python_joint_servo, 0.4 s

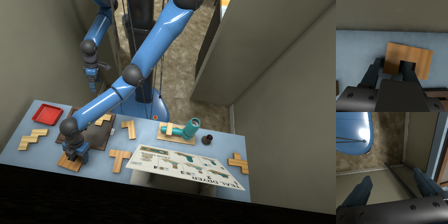R joints 4 -54 142 0 -68 77, 201 -222 25, 34 -2 -94, 93 16 33, 94. L joints -39 43 44 -11 -67 30, 625 -167 24, 38 -7 -92, -19 -98 -1, 52. Torso joints 702. Base. Camera 723 173 834, -46 6 -89, -11 99 12
right.servo_j([0.066, -0.939, 2.478, 0.006, -1.194, 1.346])
right.gripper.move(0.094)
left.servo_j([-0.674, 0.746, 0.767, -0.200, -1.166, 0.524])
left.gripper.move(0.052)
torso.move(0.702)
base.move(0.000, 0.000, 0.000)

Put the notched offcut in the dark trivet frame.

right.servo_j([0.065, -0.940, 2.478, 0.006, -1.193, 1.347])
left.gripper.move(0.000)
